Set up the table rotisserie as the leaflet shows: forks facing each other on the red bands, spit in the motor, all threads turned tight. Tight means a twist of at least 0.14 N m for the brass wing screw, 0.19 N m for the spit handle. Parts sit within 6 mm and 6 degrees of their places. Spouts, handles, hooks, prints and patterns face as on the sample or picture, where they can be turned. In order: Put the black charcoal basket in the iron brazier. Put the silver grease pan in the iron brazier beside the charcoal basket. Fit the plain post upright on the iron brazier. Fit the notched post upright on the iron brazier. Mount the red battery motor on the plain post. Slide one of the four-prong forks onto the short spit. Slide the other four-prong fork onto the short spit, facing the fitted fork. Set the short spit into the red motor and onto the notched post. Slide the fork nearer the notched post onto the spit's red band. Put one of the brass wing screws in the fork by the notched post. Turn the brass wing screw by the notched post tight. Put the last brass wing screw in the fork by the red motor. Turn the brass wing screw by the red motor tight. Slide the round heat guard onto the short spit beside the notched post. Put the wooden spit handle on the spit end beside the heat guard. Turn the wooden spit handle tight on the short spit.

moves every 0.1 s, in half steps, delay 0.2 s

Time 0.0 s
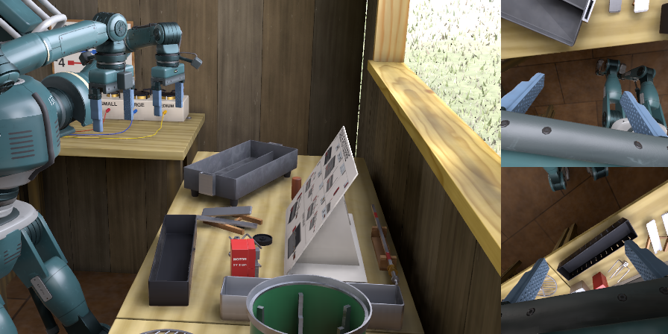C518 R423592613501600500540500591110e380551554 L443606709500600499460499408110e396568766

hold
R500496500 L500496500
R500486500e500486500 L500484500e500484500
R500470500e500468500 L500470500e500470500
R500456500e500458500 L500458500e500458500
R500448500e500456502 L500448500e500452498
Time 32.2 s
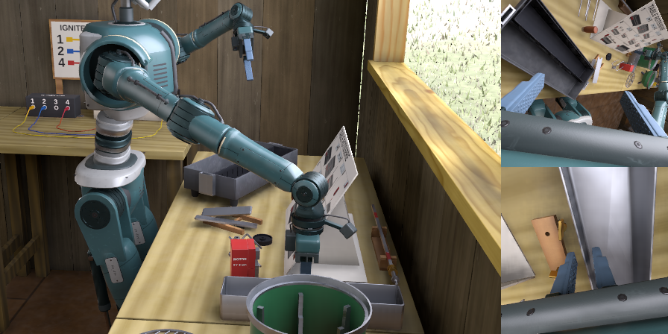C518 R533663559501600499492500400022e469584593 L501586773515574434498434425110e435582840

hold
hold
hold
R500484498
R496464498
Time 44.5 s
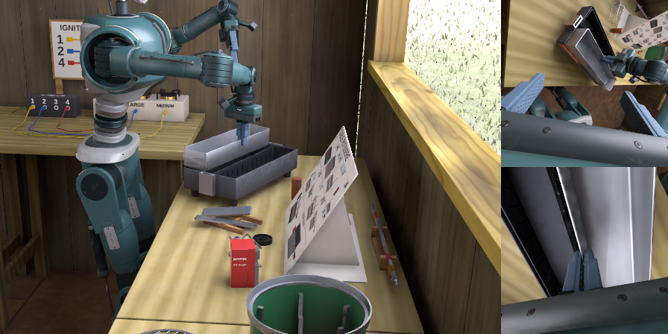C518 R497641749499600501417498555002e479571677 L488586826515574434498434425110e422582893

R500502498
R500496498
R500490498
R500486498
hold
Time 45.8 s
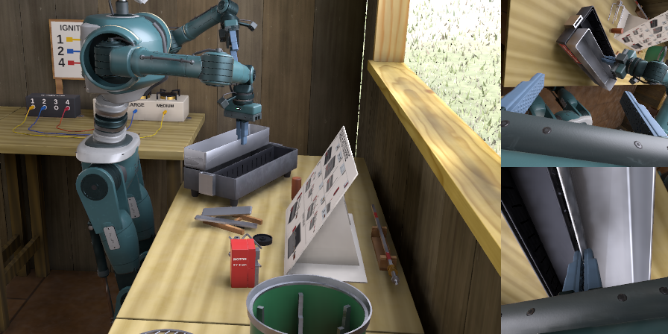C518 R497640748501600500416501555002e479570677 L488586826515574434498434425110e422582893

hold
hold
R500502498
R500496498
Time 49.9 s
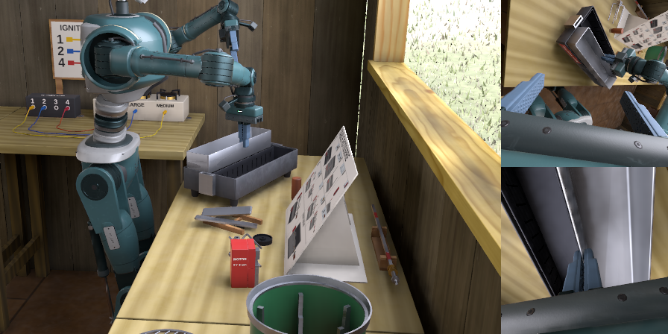C518 R499642747502600499416503554002e479570677 L488586826515574434498434425110e422582893

R498536502
R498536500
R498536500
R498532502
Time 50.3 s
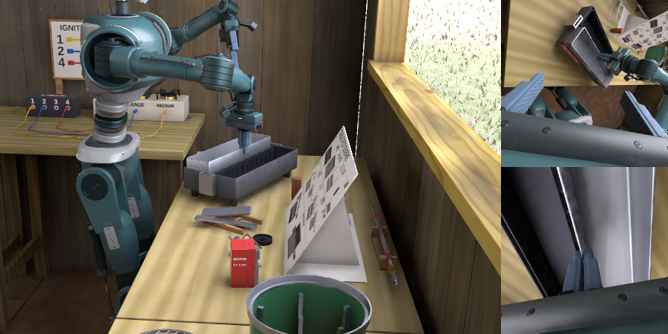C518 R498648747502600499416503554002e479573678 L488586826515574434498434425110e422582893

R498526500
R500516500
R500508500
hold
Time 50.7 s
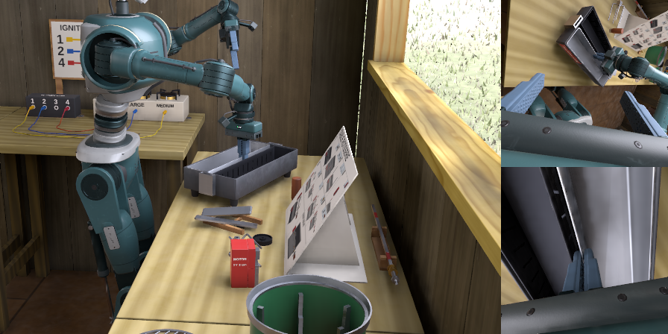C518 R498655747502600499416503554002e479577679 L488586826515574434498434425110e422582893

hold
hold
R498502502498500498510
R496502502498500498506
hold
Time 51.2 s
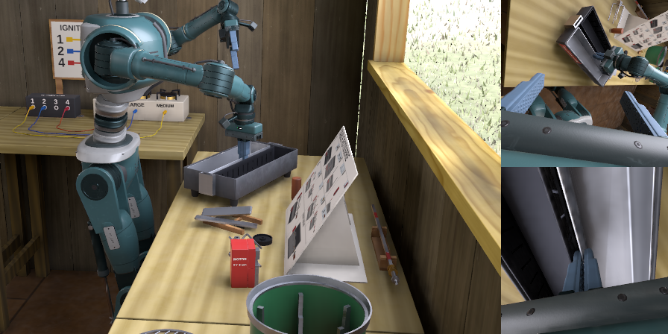C518 R498655747501600500416501554002e479577679 L488586826515574434498434425110e422582893

hold
R500492500
R500482500
R500470500
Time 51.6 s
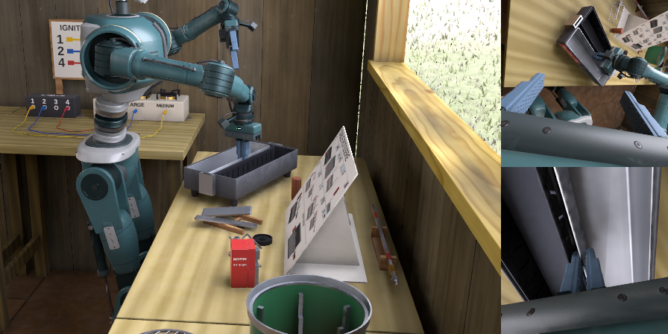C518 R498655747502600499416502554007e479577679 L488586826515574434498434425110e422582893

R500464500
R500466500
R500476500
hold
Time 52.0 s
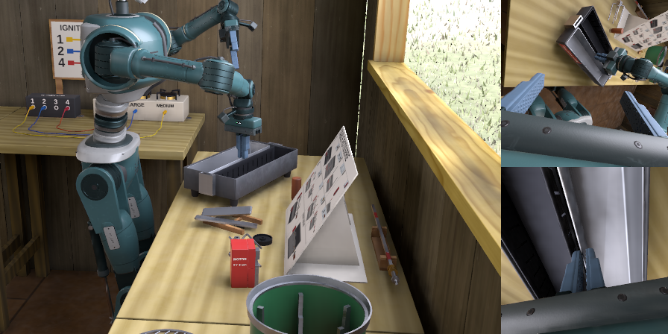C518 R498650747502600499416503554007e479575678 L488586826515574434498434425110e422582893

R502496500
hold
hold
R496482490502506498540
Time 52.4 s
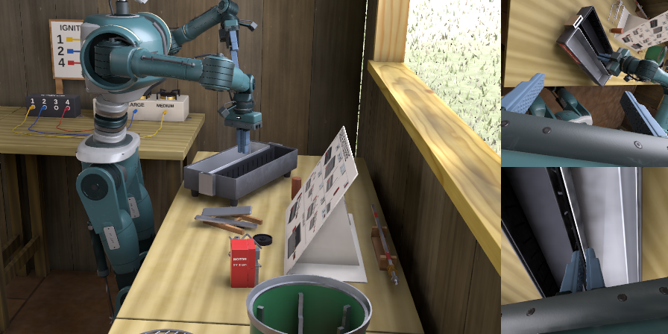C518 R498647747502600499416503554007e479573678 L488586826515574434498434425110e422582893

R493462476502514496540
R491440458504524492540
R487428444504530490536
R484432432506534490500e456454423
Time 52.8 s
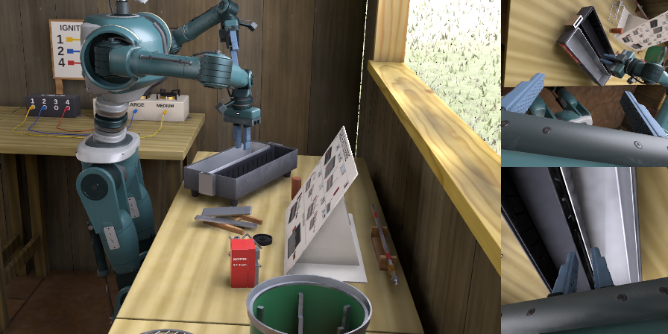C518 R497641744504600500420504560024e478571674 L488586826515574434498434425110e422582893

R480448421506534490500e446466419
R476466411504534490500
R476480405504534490500
R474492401504534490500
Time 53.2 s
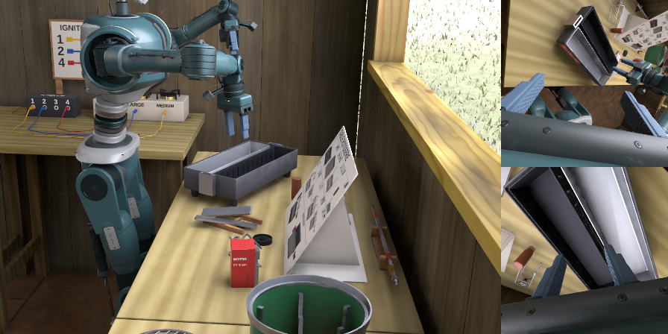C518 R493628729513599503437506578056e469562658 L488586826515574434498433425110e422582893

R474498399504532490500
R474510403504532492500
R476522407504534490500
R480538417504534490500
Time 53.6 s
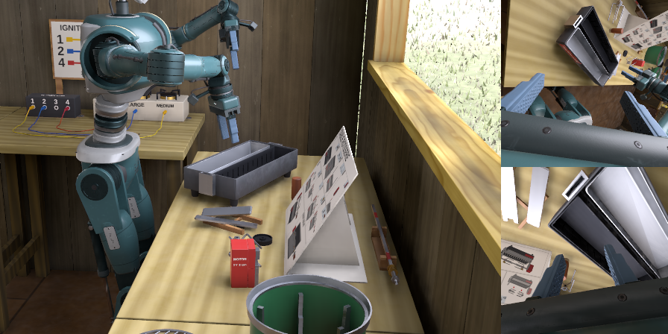C518 R488627708521598502459507591056e451563640 L488586826515574434498434425110e422582893

R482554428504534490500
R485572438504534490500
R487584448504534490500
R491590454504532490500
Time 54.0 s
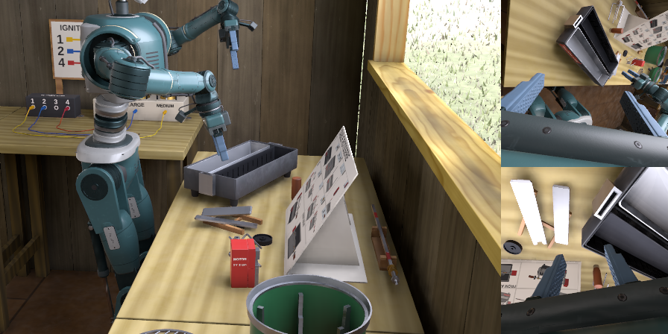C518 R483636691528596500483505598056e431569629 L488586826515574434498434425110e422582893

R491590460506532490500
R493576468504526490500
R493554478502518492500e502508502
R496528490e504500500
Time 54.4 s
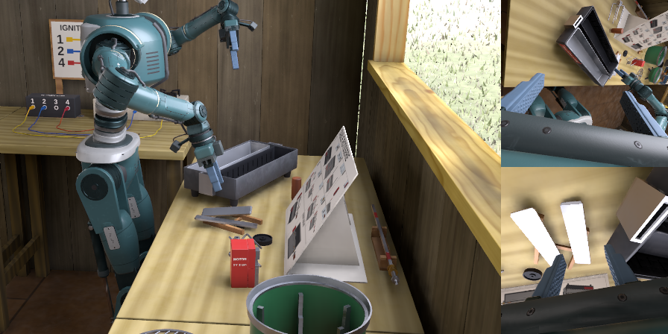C518 R481655682535594496507501600056e423574627 L488586826515574434498434425110e422582893

hold
hold
hold
hold
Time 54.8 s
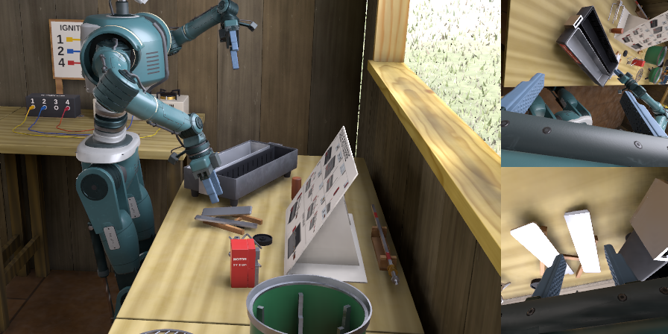C518 R481660680537593495513501599056e423575627 L488586826515574434498434425110e422582893

hold
R502500500500502500500
hold
R502500498
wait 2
R500512500
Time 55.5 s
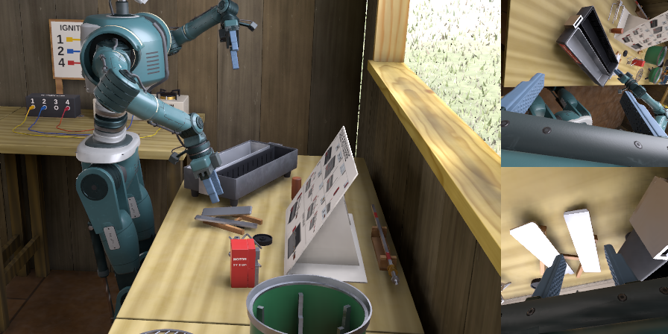C518 R481660680537593494513501599056e423575628 L488586826515574434498434425110e422582893

R500528502
R500540502
R500544500
R500542500
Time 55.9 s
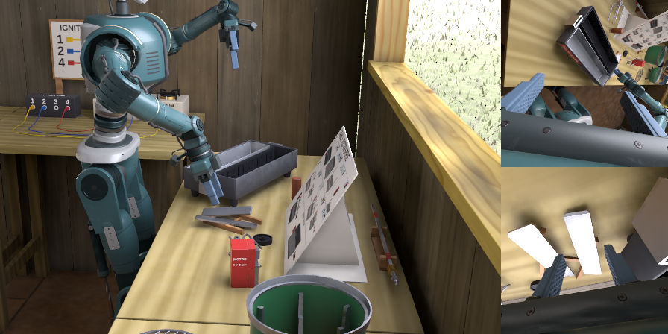C518 R481663680537593494514501599056e425576628 L488586826515574434498434425110e422582893

R500536500
R500522500
hold
hold
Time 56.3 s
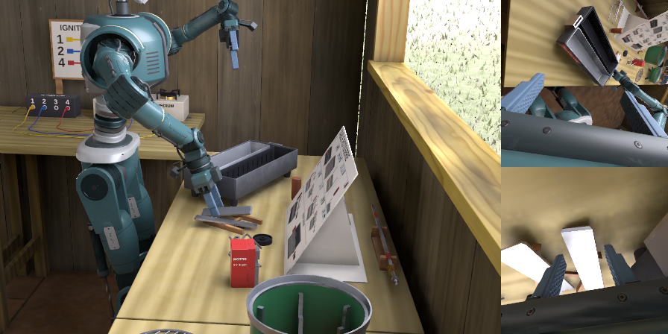C518 R482672680537593494514501599056e428580629 L488586826515574434498434425110e422582893

hold
R500500500500500500460
R500500500500500500460
R500500500500500500460
R500500500500500500460
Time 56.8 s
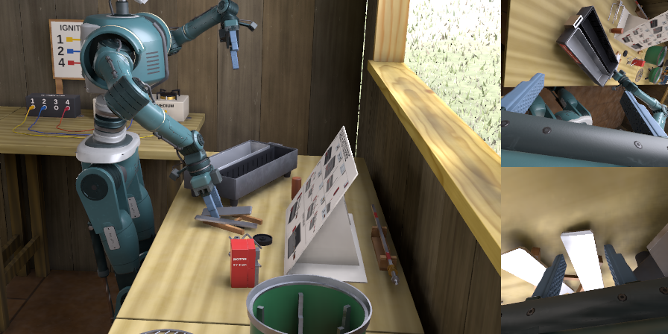C518 R482673680537593494514501599053e429580630 L488586826515574434498434425110e422582893

R500500500500500500490
R500500500500500500490
R500500500500500500490
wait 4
R500484500
R500464500
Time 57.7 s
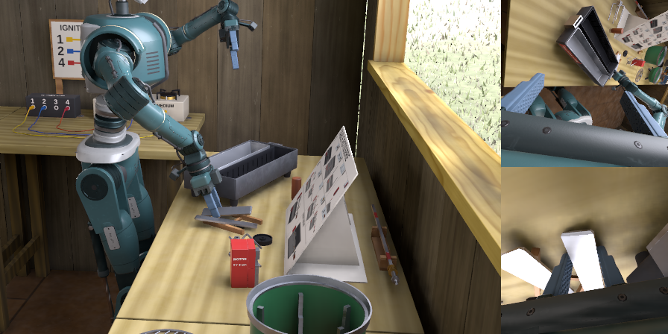C518 R481673680537593494514501599037e429580630 L488586826515574434498434425110e422582893

R502440502502500500500
R502422506504504502500
R506414516512510508500
R509416528520516514500
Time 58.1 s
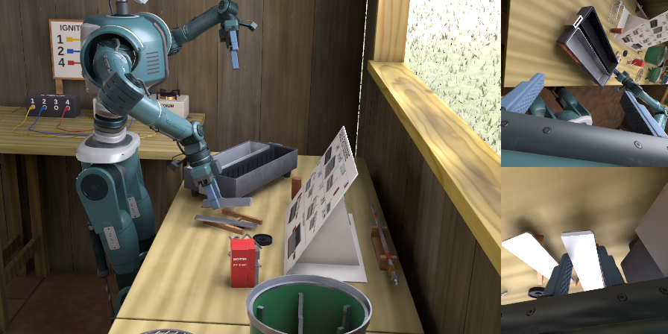C518 R481664680536593495514500599037e425578628 L488586826515574434498434425110e422582893

R511418534524520517500
R511420536526520517500
R511420538528520517500
R511418538528520517500
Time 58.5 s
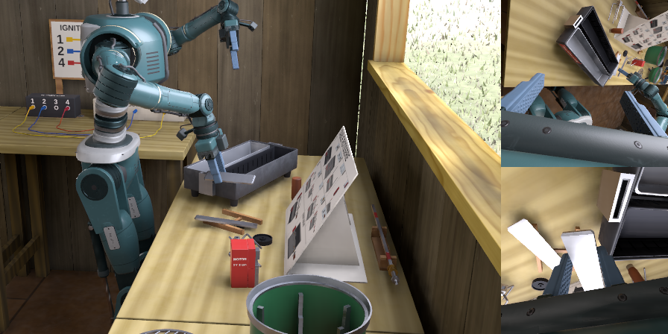C518 R483646686527596505526488596037e423573627 L488586826515574434498434425110e422582893

R511418536526520517500e514476504 Le500500500
R509420538526520517500
R511422540526520517500
R513428542526522517500
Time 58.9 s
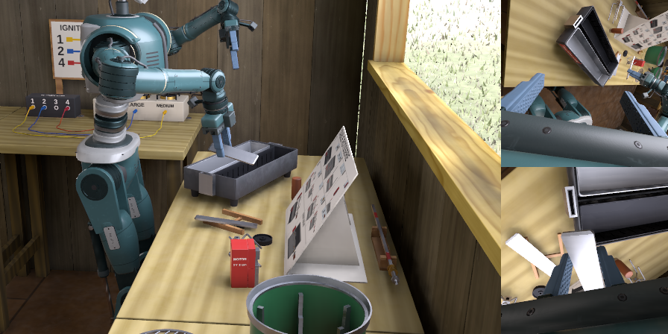C518 R485629694517596521542474587037e425569628 L488586826515574434498434425110e422582893

R517436546526522517500
R521444553526520517500
R523456561526520517500
R526466569526520517500
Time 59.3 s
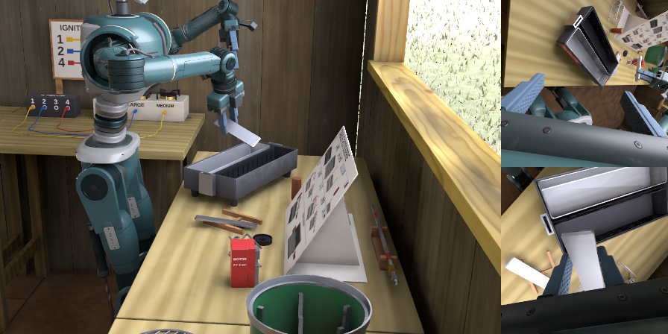C518 R487615702510593535557466575037e429565629 L488586826515574434498434425110e422582893

R528478575526520517500e548490521
R532484579528520517500
R534490581528520517500
R534494583526520517500
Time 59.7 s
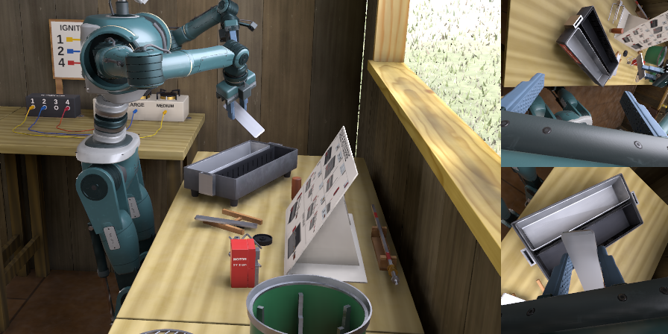C518 R494607718504585553573461557037e439563633 L488586826515574434498434425110e422582893

R534496583526520517500
R536496585526522517500
R536496585526522515500
R536496583526520515500e543512535
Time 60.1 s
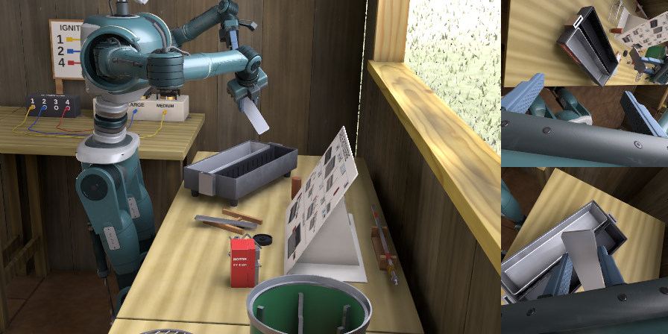C518 R501606736502573568585462538037e451565640 L488586826515574434498434425110e422582893

R536498581526520517500
R536500581526522517500
R534506579526522515500
R534512573526522515500
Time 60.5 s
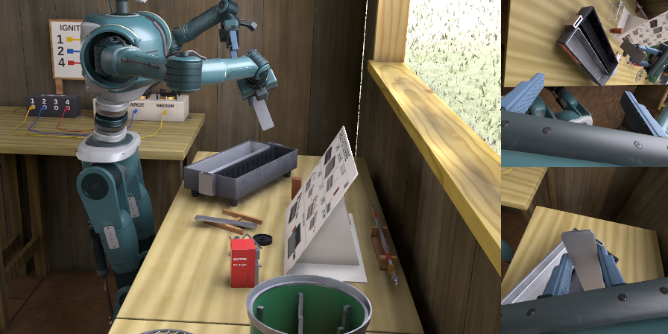C518 R509605754505560580593469518037e461568648 L488586826515574434498434425110e422582893

R532520569526522515500
R530526567524524515500
R529536561524524515500
R527542557524524515500
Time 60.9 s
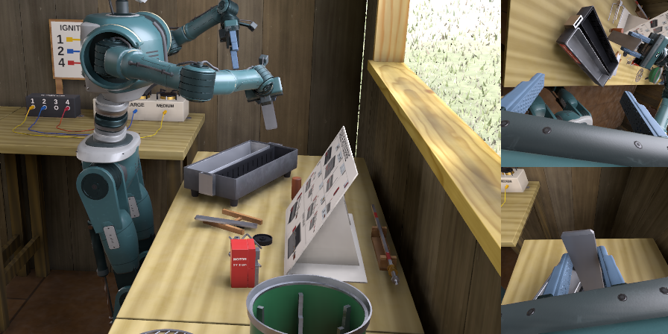C518 R516608770513545588598478497037e468575657 L488586826515574434498434425110e422582893

R527548555524526515500
R527548553522524513500
R521542541518520510500
R515530528514514506500
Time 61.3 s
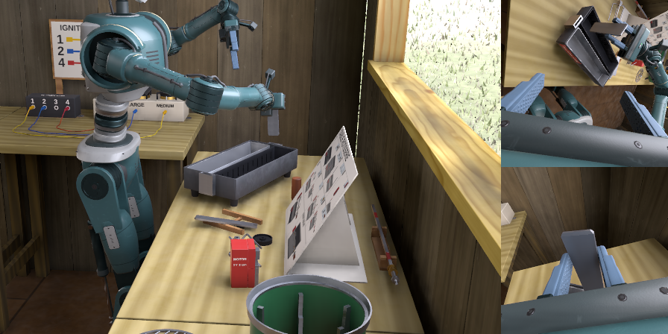C518 R521616780523534591597490479037e472586666 L488586826515574434498434425110e422582893

R508514514508508502500
hold
hold
hold
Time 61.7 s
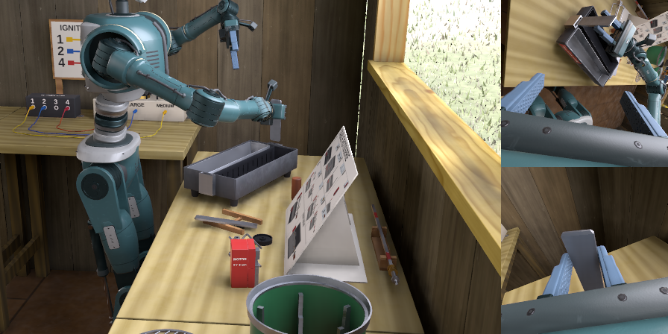C518 R525623787531525592595498468037e472595672 L488586826515574434498434425110e422582893

hold
hold
R498500500
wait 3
R500510498
R500518498502500502500
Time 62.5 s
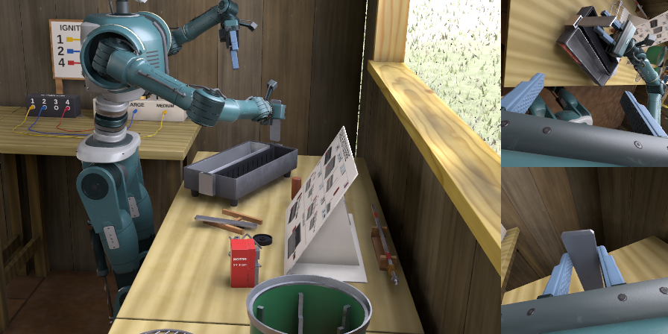C518 R525623787531526592595498468037e472595672 L488586826515574434498434425110e422582893

R498520500
R500514500
hold
hold
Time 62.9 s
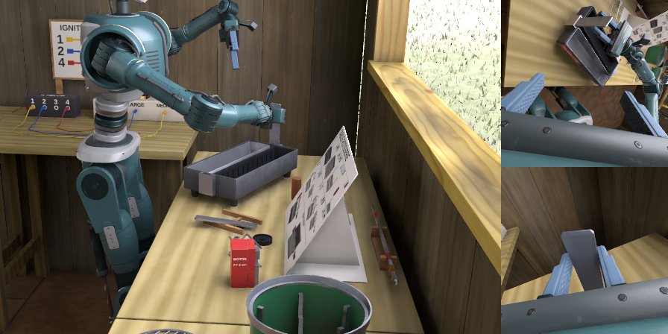C518 R525626787531525592595499468037e471599673 L488586826515574434498434425110e422582893

hold
R498514500
R498530500
R498536500
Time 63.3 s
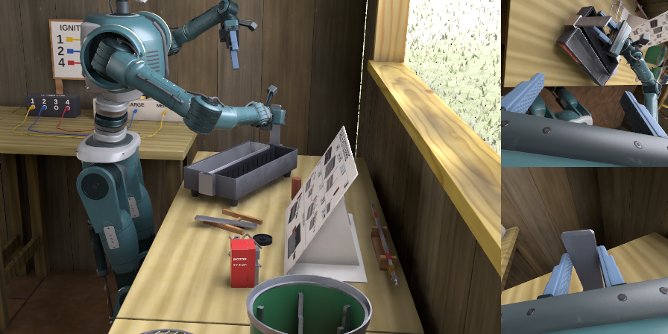C518 R525627787531525592595499468037e470600673 L488586826515574434498434425110e422582893

R500536502e492528508
R500534502e492526508
R498534502e488530510
R498526500e486526510
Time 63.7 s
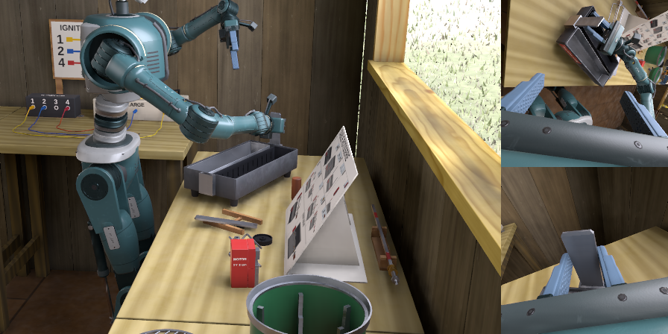C518 R525634787531525592595499468037e468606675 L488586826515574434498434425110e422582893

R498520500e488520508
Re494510504
hold
hold
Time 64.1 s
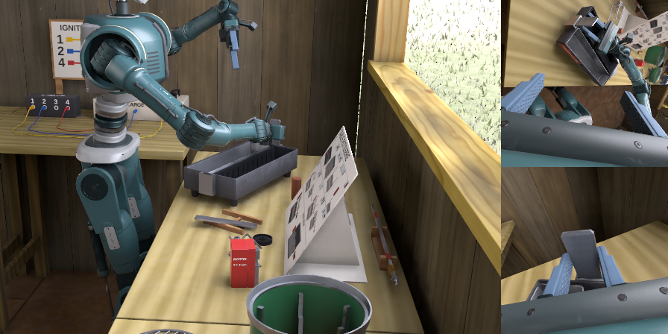C518 R525639787531525592595499468037e465611676 L488586826515574434498434425110e422582893

R498504502498500500519
hold
hold
hold
hold
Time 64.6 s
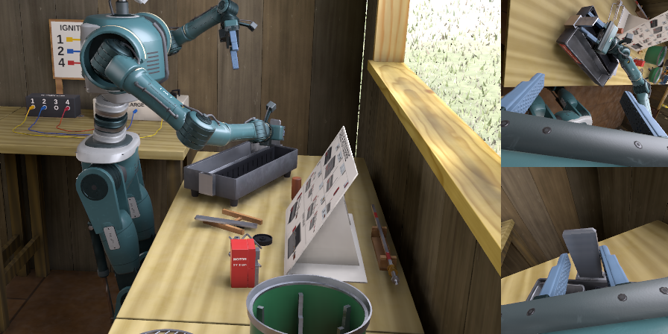C518 R525640787531525592595498468047e465611676 L488586826515574434498434425110e422582893

hold
hold
hold
hold
hold
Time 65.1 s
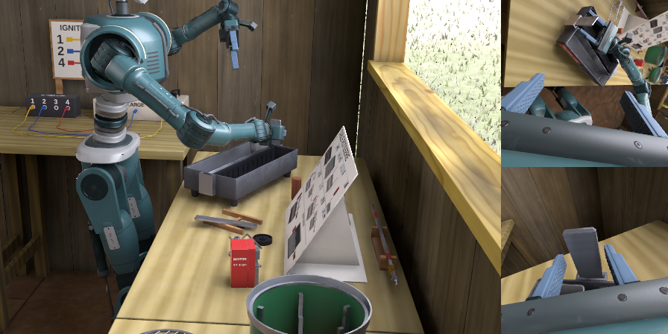C518 R525640787531525592595498468056e465611676 L488586826515574434498434425110e422582893

R498498494
R496496484
R491492472
R487488462
R487488460
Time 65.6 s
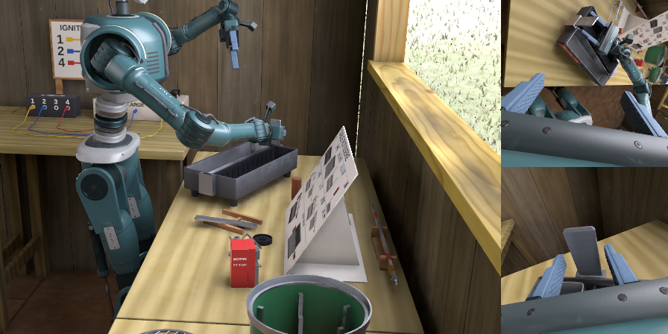C518 R524639785531525592595498468056e465611675 L488586826515574434498434425110e422582893

R489492466
R492494480
R496498492
hold
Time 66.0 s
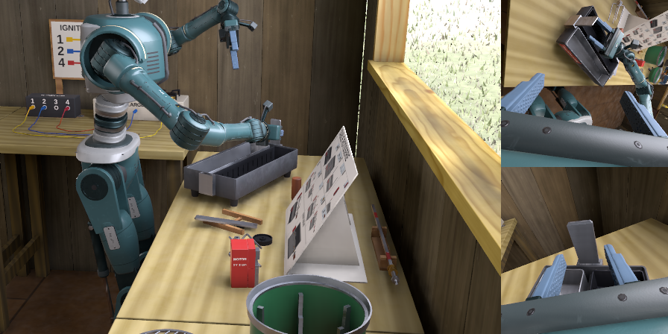C518 R522637777531526591595498468056e462609667 L488586826515574434498434425110e422582893

R500500500
hold
R500488500 L498500488
R500470500 L495502470500502502500
R502456500 L493502456500504504500e504450506
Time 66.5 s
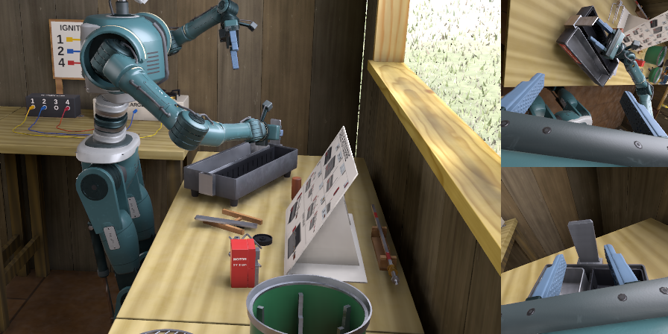C518 R521637777531525592595498468056e461609666 L488586826515574434498434425110e422582893

R500454500 L493502454498502504500e514476500
R500454500 L493500454498502504500e532518493
R500454500 L493502452498504504500e548538485
R502446500 L491502444498504504500e557546479
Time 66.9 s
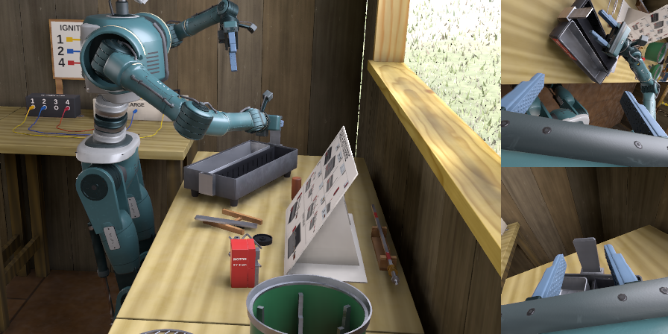C518 R521629777531525591595498468056e465601664 L487586818512574434498433425110e423576894

R500426500 L488504424498504506500e575552468
R500408500502500500500 L484504406498506508500e591548456
R500404500 L482504398498508508500
R500404500 L482504400498508508500
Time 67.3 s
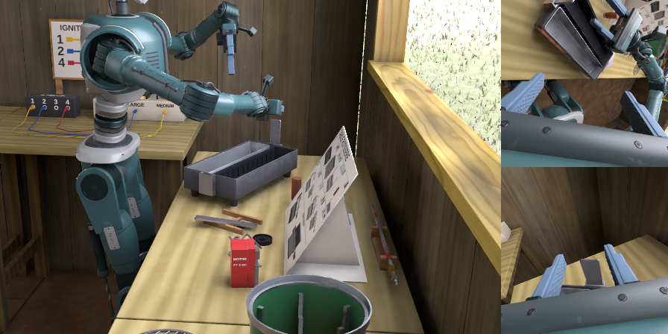C518 R521614777531525591595498468056e469589662 L484587803507574433499433426110e436585889

R500402500 L482504400498508506500
R500402500 L484502402498506506500
R500402500 L484502400498506508500
R500402500 L484504408498506508500
